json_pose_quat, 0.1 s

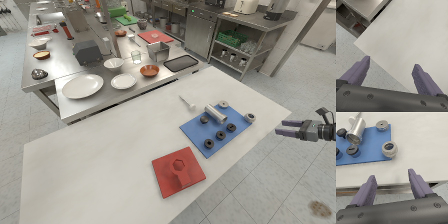R 308 -690 88, 74 19 -64, 25 -97 -1, 70. L 487 413 318, 44 -32 -84, -77 -62 -16, 94. Base. Camera 230 -33 615, 59 -28 -76, -43 -91 0
{"right": {"position": [0.308, -0.690, 0.088], "rotation": [0.056, -0.900, -0.111, -0.418], "gripper": 0.070}, "left": {"position": [0.487, 0.413, 0.318], "rotation": [0.045, 0.855, -0.434, 0.279], "gripper": 0.094}, "base": [0.000, 0.000, 0.000]}

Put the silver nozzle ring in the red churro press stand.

{"right": {"position": [0.310, -0.690, 0.088], "rotation": [0.056, -0.900, -0.112, -0.418]}}
